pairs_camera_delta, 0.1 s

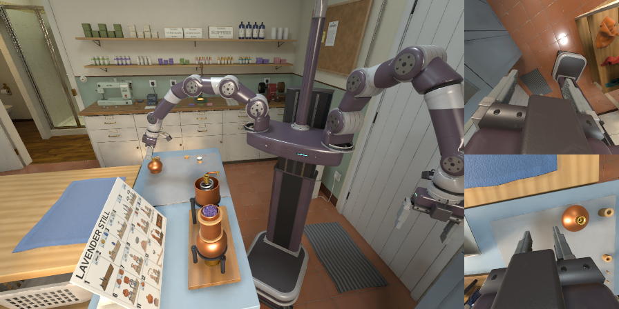R -459 4 1160, -30 86 41, -19 -47 86, 44. L 537 215 594, -1 88 48, -86 -25 44, 94. Base. Camera 1585, 1 -88 -48

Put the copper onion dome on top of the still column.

R: position x=-11 y=-17 z=+55 rotation rx=+0.5 ry=+3.9 rz=+2.2 | L: position x=+0 y=+0 z=+0 rotation rx=-0.1 ry=+0.0 rz=+0.0 | base forward=+0 left=+0 turn_left=+0.0
